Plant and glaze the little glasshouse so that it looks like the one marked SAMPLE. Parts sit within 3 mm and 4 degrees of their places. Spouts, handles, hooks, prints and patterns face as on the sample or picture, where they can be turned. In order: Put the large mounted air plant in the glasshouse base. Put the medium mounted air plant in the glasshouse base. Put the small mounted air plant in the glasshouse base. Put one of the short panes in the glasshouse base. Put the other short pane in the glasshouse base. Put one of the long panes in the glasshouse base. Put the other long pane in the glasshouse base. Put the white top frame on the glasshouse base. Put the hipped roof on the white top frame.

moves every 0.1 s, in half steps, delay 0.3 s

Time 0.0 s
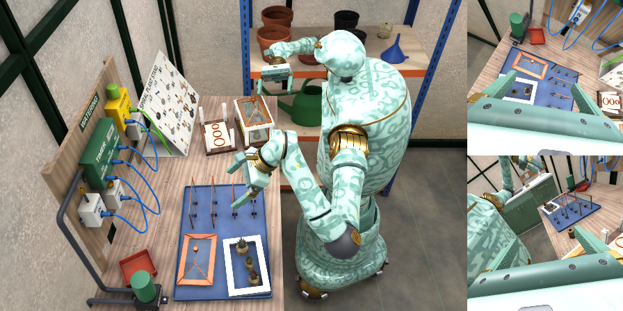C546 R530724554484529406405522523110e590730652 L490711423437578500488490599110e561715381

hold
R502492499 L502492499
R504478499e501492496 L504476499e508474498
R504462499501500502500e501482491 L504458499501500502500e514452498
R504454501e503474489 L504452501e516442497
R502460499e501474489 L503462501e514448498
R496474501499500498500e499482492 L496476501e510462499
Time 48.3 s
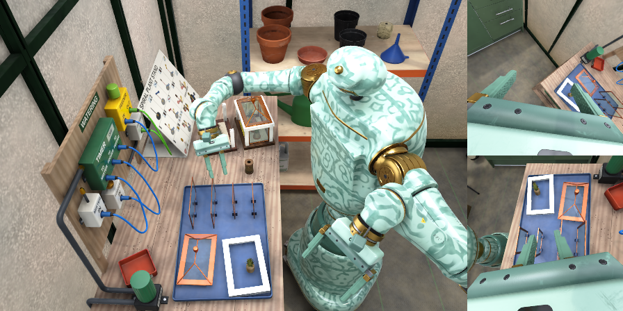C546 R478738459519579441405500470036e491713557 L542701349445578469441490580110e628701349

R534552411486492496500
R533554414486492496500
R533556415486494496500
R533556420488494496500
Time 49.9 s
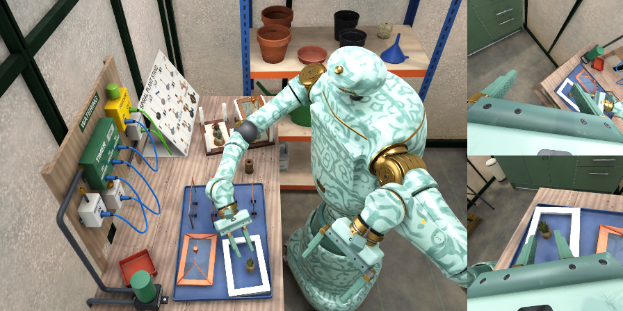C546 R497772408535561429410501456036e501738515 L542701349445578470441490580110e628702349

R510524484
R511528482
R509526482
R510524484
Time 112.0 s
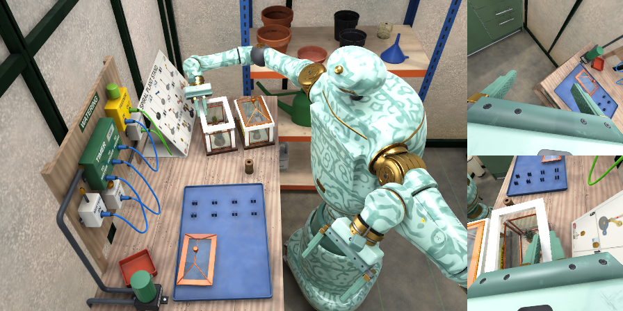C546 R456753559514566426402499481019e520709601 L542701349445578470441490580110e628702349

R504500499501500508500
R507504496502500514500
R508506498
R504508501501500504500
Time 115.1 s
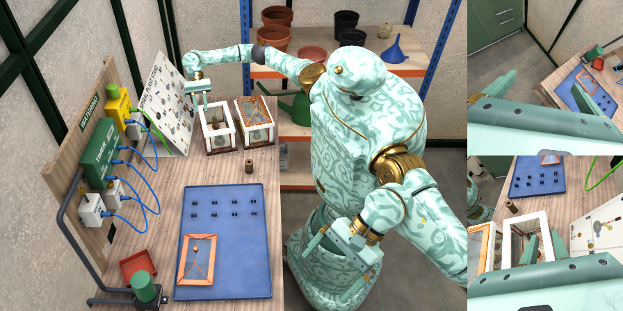C546 R456745558512568427402498482028e521707602 L542701349445578469441490580110e628702349

R514470394504508501500
R513472393503506501500
R511476393503506501500
R509476394504506501500
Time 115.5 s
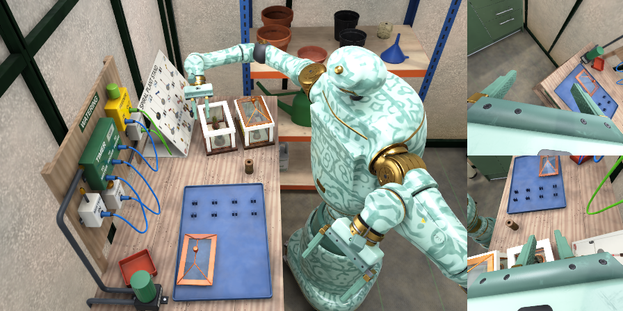C546 R459738537508570430401499487037e521705602 L542701349445578469441490580110e628701349

R507478394504506499500
R505480393502506499500
R502482392503506501500
R499484393501506502500e448502437
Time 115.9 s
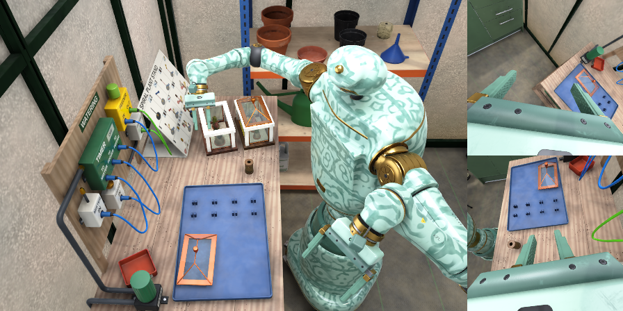C546 R461733515505573432400499491037e514707596 L542701349445578469441490580110e628701349

R496488392e447500429
R492494391500504500500
R489500390498504501500
R490510392496504501500
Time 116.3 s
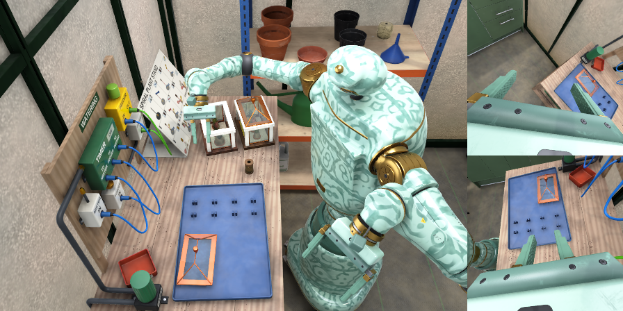C546 R462729492502574433400499495037e503709584 L542701349445578469441490580110e628701349

R490518394496504501500
R491528396496506499500
R492536397494506500500
R492544399492504501500
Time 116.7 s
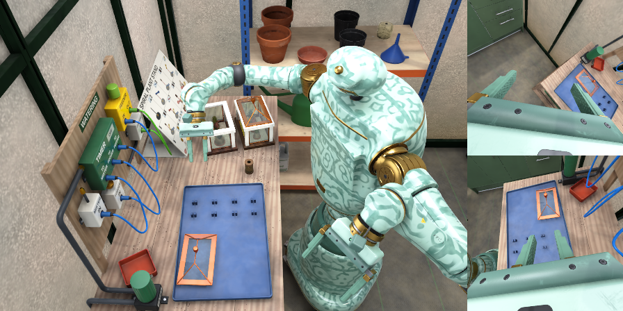C546 R460729469501573432400499498037e493710566 L542701349445578469441490580110e628701349

R494548403492504501500
R496552404492506501500
R495554407492506501500
R494554411492506501500
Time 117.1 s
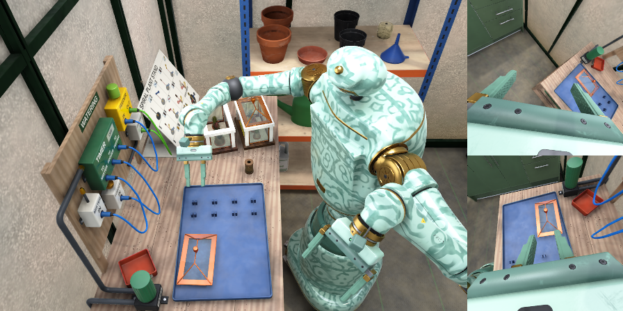C546 R458736447499571429400500501037e489714549 L542701349445578469441490580110e628701349

R494554418492504501500
R495556428492504501500
R496556442494504502500
R497552465
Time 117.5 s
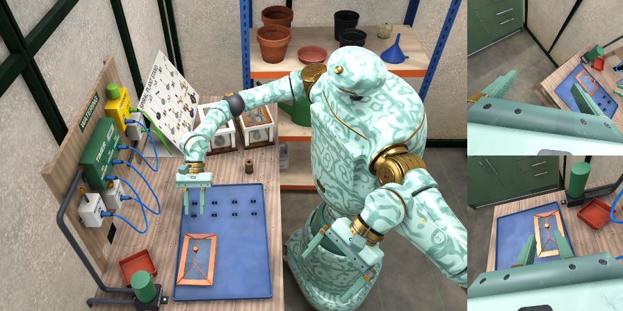C546 R457747427497567426400500504037e490721532 L542701349445578469441490580110e628701349

R498542486
R499524498
R499508503
hold
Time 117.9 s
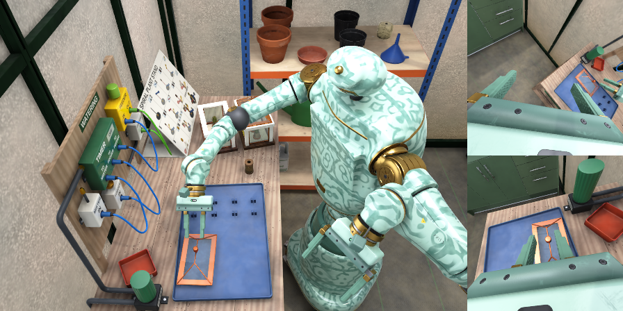C546 R457758414496564423400500506037e494726519 L542701349445578469441490580110e628701349

hold
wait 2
R501512496
R499522490
R500530487
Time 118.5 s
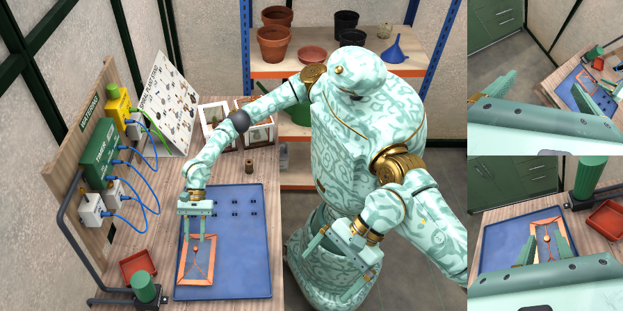C546 R457761414495564423400500506037e495728519 L542701349445578470441490580110e628702349

R500530487
R501528489
R501520489
R500512494
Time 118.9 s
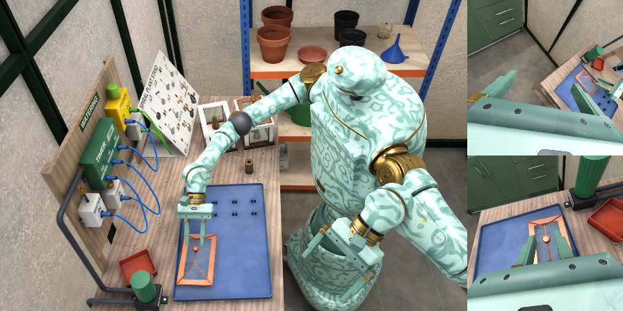C546 R456765412495564423400500506037e496729516 L542701349445578470441490580110e628702349

hold
hold
R501498502500500500463
hold
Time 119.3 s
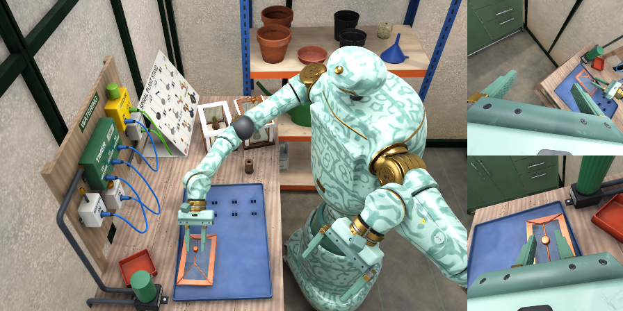C546 R456770410495564423400500506037e498731513 L542701349445578470441490580110e628702349

hold
hold
hold
hold
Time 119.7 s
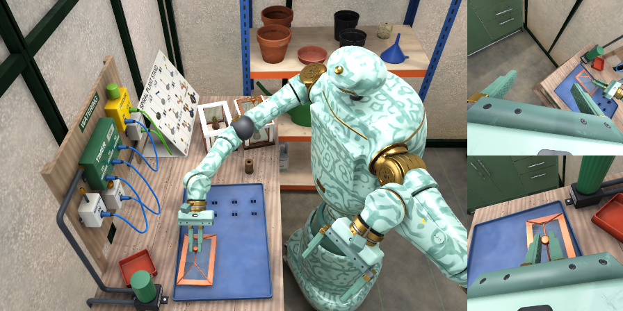C546 R456770410495564423400500506016e498731513 L542701349445578470441490580110e628702349

R500480500
R501460504
R504438524500498500500
R508428550500494500500
R509430573498492501500
R511434585498490501500
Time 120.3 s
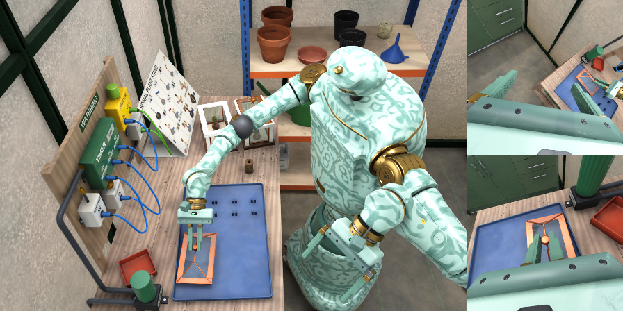C546 R456766410495564423400500506016e497729514 L542701349445578470441490580110e628702349

R513438592499488498500
R513438597499488498500
R512438601500488500500
R512442601500488500500
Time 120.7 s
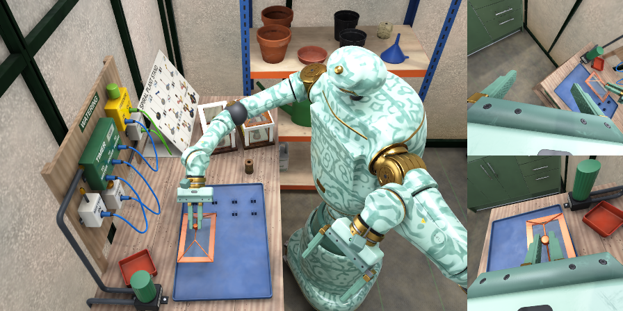C546 R458752423498564423400500502016e492725529 L542701349445578470442490580110e628702349

R515442603499488498500
R515444603499488498500
R515448604500490500500
R516452606500492500500
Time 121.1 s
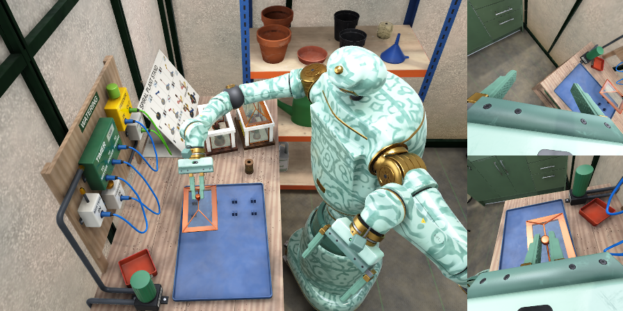C546 R461740444505564423400500494016e490719549 L542701349445578470442490580110e628702349

R518456608499492498500
R521462609499492498500
R522472613
R523484615
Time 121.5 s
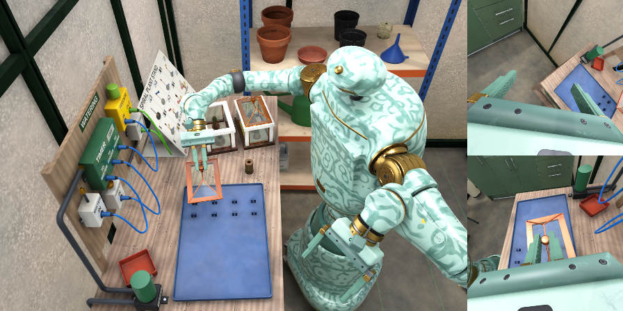C546 R464729465510564423401500487016e494714567 L542701349445578470442490580110e628702349

R523494616
R520502618500502500500
R515506617
R510510619
